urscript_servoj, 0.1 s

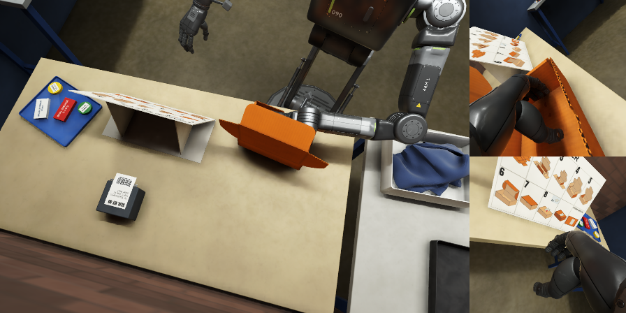R joints 107 111 -109 130 62 -58 37, 321 -455 951, 0 1 -100, 98 -18 0, 62, tips 15 8 124, 21 85 126, 4 86 126, -13 86 122, -28 88 109. L joints 57 21 -75 92 70 -48 -18, 425 -79 830, 3 -14 -99, -18 97 -15, 73, tips 15 -3 124, 21 -90 126, 4 -91 125, -12 -91 121, -27 -93 108. Torso joints 304. Base. Camera 866 85 1818, -26 -19 -95, -54 84 -2
servoj([1.8603, 1.9352, -1.9020, 2.2711, 1.0808, -1.0109, 0.6374]) # right
rq_move(90) # right
set_thumb([0.015, 0.008, 0.124]) # right
set_index([0.021, 0.085, 0.126]) # right
set_middle([0.004, 0.086, 0.126]) # right
set_ring([-0.013, 0.086, 0.122]) # right
set_little([-0.028, 0.088, 0.109]) # right
servoj([0.9889, 0.3749, -1.3085, 1.6141, 1.2281, -0.8329, -0.3143]) # left
rq_move(61) # left
set_thumb([0.015, -0.003, 0.124]) # left
set_index([0.021, -0.090, 0.126]) # left
set_middle([0.004, -0.091, 0.125]) # left
set_ring([-0.012, -0.091, 0.121]) # left
set_little([-0.027, -0.093, 0.108]) # left
set_torso([0.304])
set_base([0.000, 0.000, 0.0000])

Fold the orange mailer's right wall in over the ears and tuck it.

servoj([1.8597, 1.9307, -1.9011, 2.2748, 1.0731, -1.0180, 0.6461]) # right
set_thumb([0.015, 0.009, 0.124]) # right
set_ring([-0.013, 0.087, 0.122]) # right
servoj([0.9857, 0.3175, -1.3064, 1.5868, 1.0970, -0.8304, -0.1532]) # left
rq_move(62) # left
set_middle([0.003, -0.091, 0.125]) # left
set_little([-0.028, -0.093, 0.108]) # left
set_base([0.000, 0.000, 0.0005])
